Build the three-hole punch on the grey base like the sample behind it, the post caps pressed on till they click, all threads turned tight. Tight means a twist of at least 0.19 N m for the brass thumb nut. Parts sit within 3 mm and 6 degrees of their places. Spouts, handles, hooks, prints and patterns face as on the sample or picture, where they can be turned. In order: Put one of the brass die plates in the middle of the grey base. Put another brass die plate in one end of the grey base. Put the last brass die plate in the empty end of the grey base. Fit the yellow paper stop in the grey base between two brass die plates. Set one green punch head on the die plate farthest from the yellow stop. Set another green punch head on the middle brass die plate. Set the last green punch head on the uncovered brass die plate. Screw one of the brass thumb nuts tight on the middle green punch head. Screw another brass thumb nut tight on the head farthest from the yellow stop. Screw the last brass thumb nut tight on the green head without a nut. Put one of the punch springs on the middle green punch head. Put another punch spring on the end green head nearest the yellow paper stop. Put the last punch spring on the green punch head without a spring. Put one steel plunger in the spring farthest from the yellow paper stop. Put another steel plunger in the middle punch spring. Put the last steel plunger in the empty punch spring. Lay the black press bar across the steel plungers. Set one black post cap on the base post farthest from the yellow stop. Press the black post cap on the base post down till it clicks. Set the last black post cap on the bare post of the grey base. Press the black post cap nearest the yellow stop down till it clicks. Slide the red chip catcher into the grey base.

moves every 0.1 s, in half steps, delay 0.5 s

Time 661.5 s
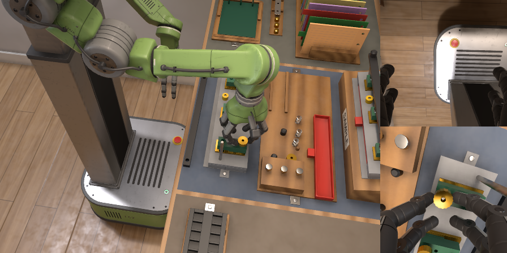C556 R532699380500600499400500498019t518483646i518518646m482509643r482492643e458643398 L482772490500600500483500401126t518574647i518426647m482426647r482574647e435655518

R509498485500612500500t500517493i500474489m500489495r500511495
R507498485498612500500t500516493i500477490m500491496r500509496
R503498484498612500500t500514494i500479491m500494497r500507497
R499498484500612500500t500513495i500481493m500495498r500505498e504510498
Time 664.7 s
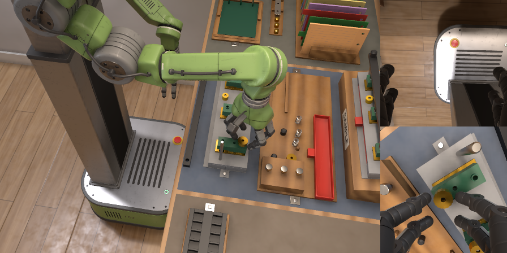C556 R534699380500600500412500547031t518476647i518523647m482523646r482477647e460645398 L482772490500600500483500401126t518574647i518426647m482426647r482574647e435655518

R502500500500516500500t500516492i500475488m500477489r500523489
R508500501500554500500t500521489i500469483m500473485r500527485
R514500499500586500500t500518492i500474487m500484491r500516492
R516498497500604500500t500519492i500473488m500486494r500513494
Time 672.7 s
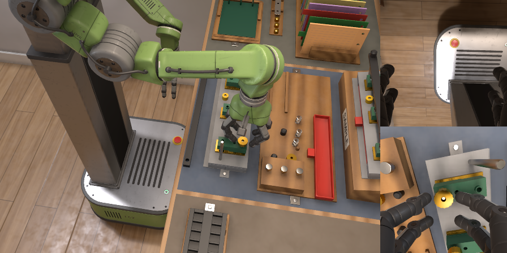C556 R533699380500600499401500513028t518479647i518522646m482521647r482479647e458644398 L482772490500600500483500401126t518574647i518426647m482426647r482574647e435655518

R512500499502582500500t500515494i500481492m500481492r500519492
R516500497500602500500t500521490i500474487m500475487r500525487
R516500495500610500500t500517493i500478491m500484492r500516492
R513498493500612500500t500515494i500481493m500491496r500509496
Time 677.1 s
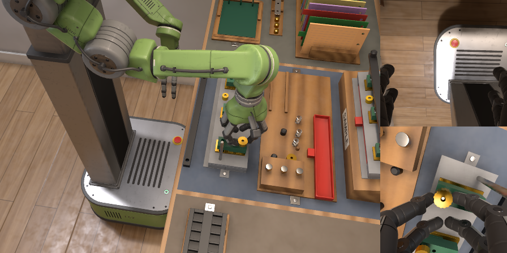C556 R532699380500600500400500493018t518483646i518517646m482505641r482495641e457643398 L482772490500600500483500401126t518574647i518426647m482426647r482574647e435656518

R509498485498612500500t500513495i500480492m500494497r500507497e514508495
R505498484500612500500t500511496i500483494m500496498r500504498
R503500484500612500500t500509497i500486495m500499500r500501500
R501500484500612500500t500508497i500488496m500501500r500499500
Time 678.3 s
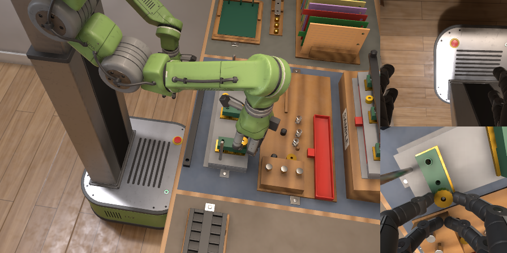C556 R535699373500600501565500576020t518482647i518518647m482508644r482492644e464653396 L482772490500600500483500401126t518574647i518426647m482426647r482574647e435655518

Rt500494500i500506500m500509501r500491501
Rt500495500i500504500m500511502r500489502
Rt500498500i500502500m500511503r500489502
R500498500500494498500r500492502
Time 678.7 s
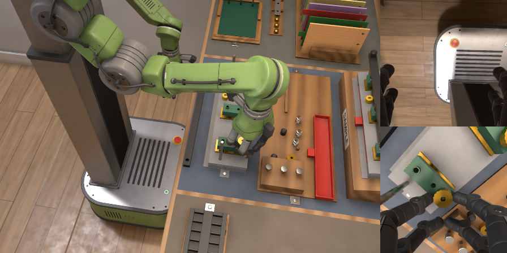C556 R535699372499600501579500562024t518480647i518520647m482509643r482492644e464653396 L482772490500600500483500401126t518574647i518426647m482426647r482574647e435655518

R502500504500472498500m500505501
R505500508500444500500r500497501
R507500511500414500500
R507500513500398500500
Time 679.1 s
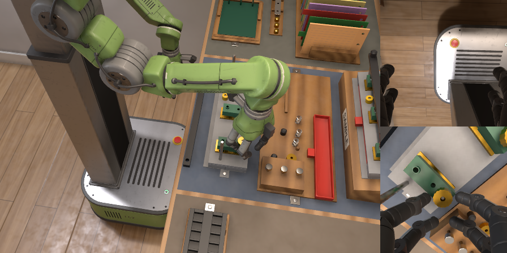C556 R535699372499600501578500562033t518475647i518524647m482518645r482482645e464653396 L482772490500600500483500401126t518574647i518426647m482426647r482574647e435655518

R503500516500390500500
R500498518500388500500e492478505 Le500502500
R497498516500388500500
R495498516500388500500
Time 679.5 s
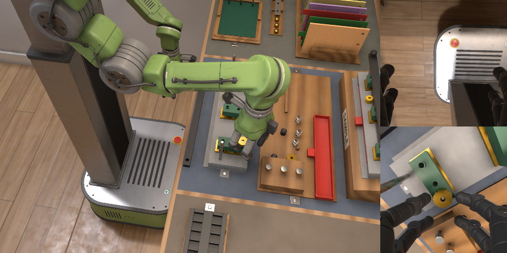C556 R536699374500600501551500586032t518476647i518524647m482523646r482477646e464652396 L482772490500600500483500401126t518574647i518426647m482426647r482574647e435655518

R491500515500388500500
R487500513500390498500
R485500511500390498500
R485500507500388500500t501504500i500497500m500498501r500503500
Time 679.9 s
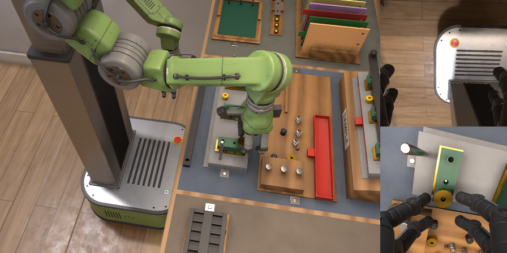C556 R536699377499600500474500597032t518476647i518524647m482523646r482477646e463648397 L482772490500600500483500401126t518574647i518426647m482426647r482574647e435656518

R484500503500388500500t501505500i500495500m500496501r500505500
R484498501500396500500t500505500
R488498501500426500500t500505500i500495500m500495500r500505500
R494500501500464500500t500501500i500499500m500498500r500501500
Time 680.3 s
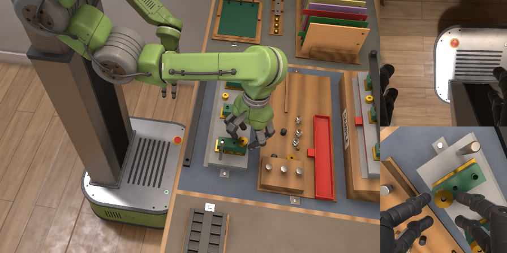C556 R534699380500600499413500549032t518476647i518524647m482523646r482477646e460646398 L482772490500600500483500401126t518574647i518426647m482426647r482574647e435656518

R502502500500510500500t500511496i500484494m500484494r500515494
R508500499500550500500t500520490i500471486m500472486r500527486
R512500499500584500500t500523489i500468484m500470484r500529485
R516500497500604500500t500522490i500470485m500482490r500518491
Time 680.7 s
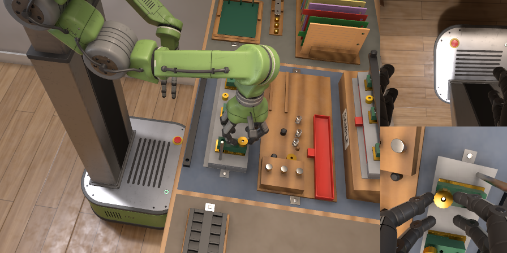C556 R531699380500600499402500482023t518481647i518520647m482520647r482482646e457643399 L482772490500600500483500401126t518574647i518426647m482426647r482574647e435656518

R516498495500610500500t500519492i500473488m500486494r500514494e520508494
R513498491500612500500t500518493i500474489m500488495r500512495
R511498487500612500500t500516493i500476490m500489495r500510495
R509498487500612500500t500515494i500478491m500491495r500508496
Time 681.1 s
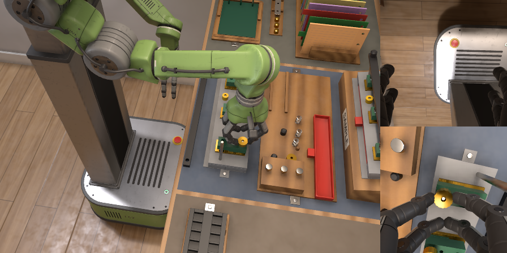C556 R532699380500600499400500510018t518483646i518518646m482506641r482495641e458644398 L482772490500600500483500401126t518574647i518426647m482426647r482574647e435656518

R507500485500612500500t500513495i500481492m500493497r500506497
R503500484500612500500t500512495i500482493m500495497r500505498
R501498484500612500500t500511496i500484494m500496498r500504499
R497500484500612500500r500503499
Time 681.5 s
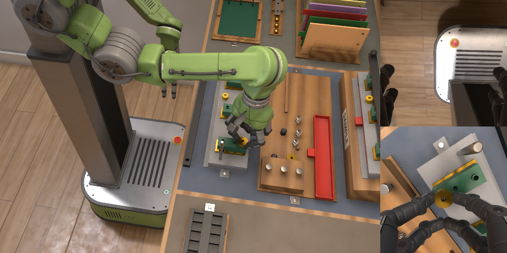C556 R535699379499600500437500578018t518483646i518518646m482506642r482495642e462647397 L482772490500600500483500401126t518574647i518426647m482426647r482574647e435655518

R493500485500612500500t500511496i500485495m500497499
R491500487500604500500t500508497i500489496m500498499r500502499
R493500491500574500500t500502499i500497499m500499500r500501500
R496498496500542500500t500499500i500501500m500501500r500499500
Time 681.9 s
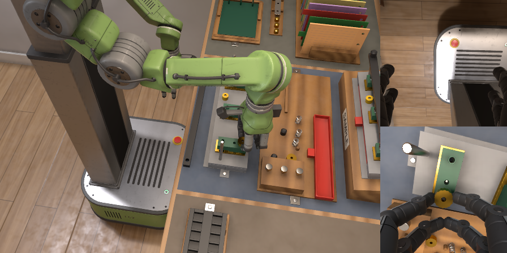C556 R536699375500600500512500599019t518483646i518518646m482507642r482494642e464650396 L482772490500600500483500401126t518574647i518426647m482426647r482574647e435655518

R498498498500518500500t500499500i500501500m500501500r500499500
Rt500498500i500502500m500502500r500498500
R500500500t500498500i500502500m500502500r500497500
Rt500495500i500505500m500508501r500491501
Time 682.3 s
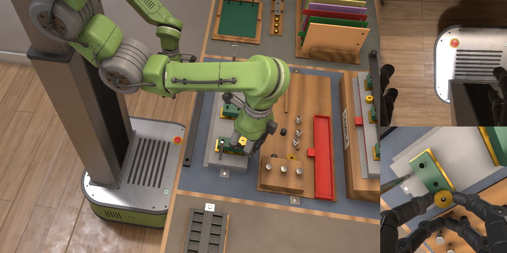C556 R535699373500600501573500568020t518482647i518518646m482507643r482494643e464653396 L482772490500600500483500401126t518574647i518426647m482426647r482574647e435655518

Rt500496500i500504500m500511502r500488503
Rt500498500i500502500m500511503r500488503
R500500500500496500500m500508503
R502500504500474500500m500505502r500495502
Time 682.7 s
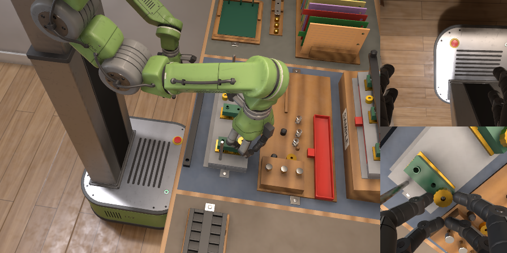C556 R535699372500600501579500562025t518479647i518520647m482509643r482492643e464653396 L482772490500600500483500401126t518574647i518426647m482426647r482574647e435655518

R505500506500446500500r500497501
R507500509500418500500m500502500
R507500513500400500500e500480502 Le500502500
R506498518500390500500r500499500
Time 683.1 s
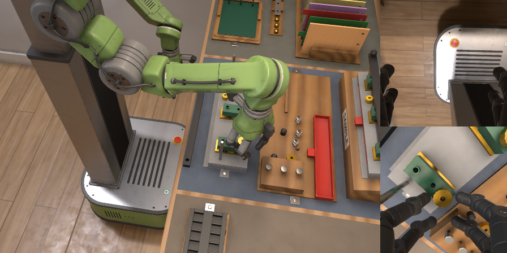C556 R535699372500600501578500563032t518476647i518524647m482520646r482480646e464653396 L482772490500600500483500401126t518574647i518426647m482426647r482574647e435655518

R500498518500388500500
R497498516500388500500
R495500516500388498500
R491500517500388498500
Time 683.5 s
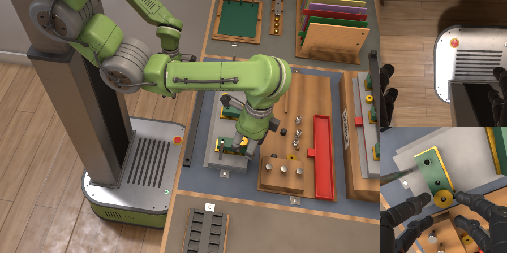C556 R536700374499600500536500593032t518476647i518524647m482523647r482477647e464651396 L482772490500600500483500401126t518574647i518426647m482426647r482574647e435656518

R487500513500388500500
R487498511500388500500
R485498507500390500500t500503500i500497500m500497500r500503500
R482500504500390500500t500506500i500495500m500495500r500505500
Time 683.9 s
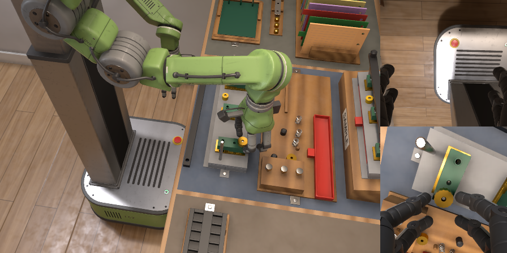C556 R536699378499600500458500591032t518476647i518524647m482523647r482477647e463648397 L482772490500600500483500401126t518574647i518426647m482426647r482574647e435656518

R482500502500394500500i500495500r500505500
R488500501500422500500t500506500i500495500m500495500r500505500
R494500501500458500500t500505498i500494498m500494498r500507498
R500500500500506500500t500515493i500479491m500480491r500520491
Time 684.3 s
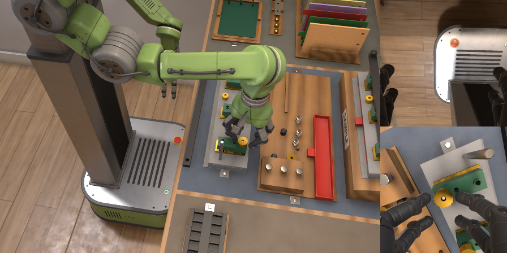C556 R533699380500600499406500533031t518477647i518523647m482523647r482477647e459645398 L482772490500600500483500401126t518574647i518426647m482426647r482574647e435656518

R506500499500548500500t500523489i500467483m500470484r500530484e508502497
R512500499500582500500t500521490i500471485m500477488r500523488
R516498497500600500500t500521491i500472487m500485493r500515493
R516498495500610500500t500519492i500474488m500487494r500513494
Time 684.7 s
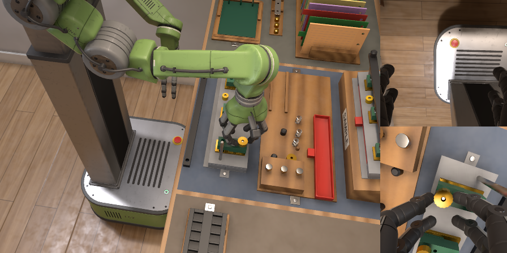C556 R531699380500600499403500478022t518482647i518519647m482517646r482483646e456643399 L482772490500600500483500401126t518574647i518426647m482426647r482574647e435656518

R515498491500612500500t500518493i500475489m500488495r500512495
R513498489500612500500t500517493i500476490m500490495r500510495
R509498487500612500500t500515494i500478491m500491496r500509496
R507500485500612500500t500514495i500480492m500493497r500507497
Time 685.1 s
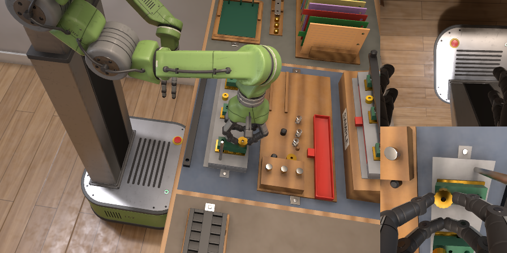C556 R533700380500600500404500527018t518483646i518517646m482505641r482495641e459644398 L482772490500600500483500401126t518574647i518426647m482426647r482574647e435656518

R505500484500612500500t500513495i500482493m500494498r500506498
R501498484500612500500t500512495i500483493m500496498r500504498
R497498484500612500500t500511496i500484495m500497499r500503499e504508498
R495500484500612500500i500486495m500498499r500502499
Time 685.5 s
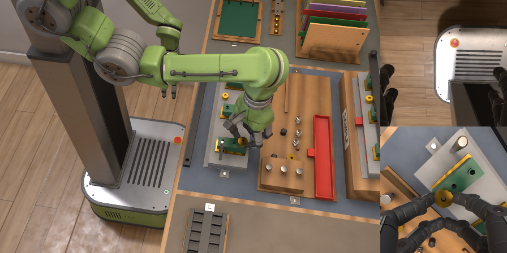C556 R536699378500600500452500588019t518483646i518518646m482506642r482494642e462648397 L482772490500600500483500401126t518574647i518426647m482426647r482574647e435656518

R493500487500606500500t500508497i500489496r500502499
R493500491500578500500t500503499i500496499m500499500r500501500
R495500494500546500500t500499500i500501500m500500499r500500499
R498500498500520500500t500499500i500501500m500501500r500499500
